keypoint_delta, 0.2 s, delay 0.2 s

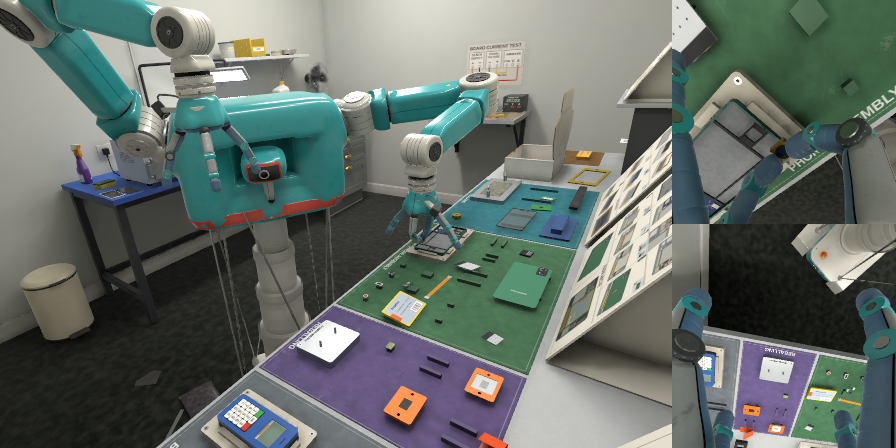R -220 160 637, 0 100 0, 94 0 34, 126, tips 0 -73 123, 72 0 123, 0 72 123, -72 0 123. L 171 403 829, 1 100 -1, -60 0 -80, 9, tips 0 11 111, 87 0 116, 0 -11 112, -86 0 116. Base. Camera 447, -3 39 92, 100 7 0

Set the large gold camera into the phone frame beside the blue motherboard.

R500500500500500500500500500 L565498557506500508495499494t500497498i500500500m500505497r499500500 B500500500
